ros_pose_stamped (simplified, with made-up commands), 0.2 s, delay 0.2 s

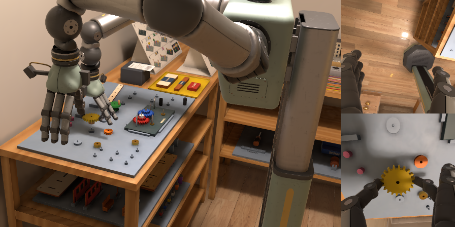R 593 -123 80, -1 0 -100, -99 13 1, 56, tips 0 -39 145, 23 85 142, 0 35 146, -23 85 142. L 447 393 325, 0 0 -100, 0 -100 0, 126, tips 0 76 145, 23 -74 147, 0 -74 147, -23 -74 147. Base. Camera 48 1259 806, 16 -89 -43, -98 -21 6
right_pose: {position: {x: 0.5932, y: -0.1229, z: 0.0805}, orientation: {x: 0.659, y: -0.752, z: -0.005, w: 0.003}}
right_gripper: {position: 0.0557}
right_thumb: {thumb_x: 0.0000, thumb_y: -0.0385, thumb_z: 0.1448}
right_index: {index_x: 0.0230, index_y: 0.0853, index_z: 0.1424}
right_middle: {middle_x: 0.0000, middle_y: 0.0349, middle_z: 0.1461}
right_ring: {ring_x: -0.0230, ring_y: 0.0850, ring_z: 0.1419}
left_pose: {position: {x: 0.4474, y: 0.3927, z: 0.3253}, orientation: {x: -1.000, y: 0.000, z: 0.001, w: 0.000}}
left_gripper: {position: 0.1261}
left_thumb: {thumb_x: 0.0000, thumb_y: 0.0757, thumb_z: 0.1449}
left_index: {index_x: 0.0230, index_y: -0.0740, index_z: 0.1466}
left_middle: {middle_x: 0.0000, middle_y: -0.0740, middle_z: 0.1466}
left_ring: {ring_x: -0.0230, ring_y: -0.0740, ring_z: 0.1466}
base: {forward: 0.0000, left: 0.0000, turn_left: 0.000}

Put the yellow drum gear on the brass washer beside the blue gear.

right_pose: {position: {x: 0.5637, y: -0.1567, z: 0.1199}, orientation: {x: 0.638, y: -0.770, z: -0.008, w: 0.003}}
right_gripper: {position: 0.0412}
right_thumb: {thumb_x: 0.0000, thumb_y: -0.0210, thumb_z: 0.1418}
right_index: {index_x: 0.0230, index_y: 0.0890, index_z: 0.1393}
right_middle: {middle_x: 0.0000, middle_y: 0.0097, middle_z: 0.1400}
right_ring: {ring_x: -0.0230, ring_y: 0.0810, ring_z: 0.1439}
left_pose: {position: {x: 0.4471, y: 0.3929, z: 0.3256}, orientation: {x: -1.000, y: 0.000, z: 0.001, w: 0.000}}
base: {forward: 0.0000, left: -0.0001, turn_left: 0.000}
